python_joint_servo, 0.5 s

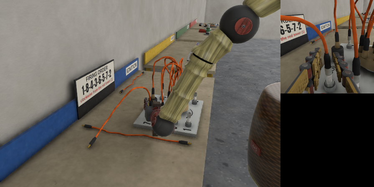R joints 10 32 94 30 -101 77 159, 540 -356 114, 10 -99 -12, -99 -10 -4, 27. Torso joints 401. Base. Camera 618 663 572, -3 -93 -37, -100 2 1
arm.servo_j([0.170, 0.551, 1.637, 0.526, -1.770, 1.349, 2.768])
arm.gripper.move(0.027)
torso.move(0.401)
base.move(0.000, 0.000, 0.000)

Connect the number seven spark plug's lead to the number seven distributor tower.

arm.servo_j([0.046, 0.377, 1.668, 0.633, -1.557, 1.336, 2.714])
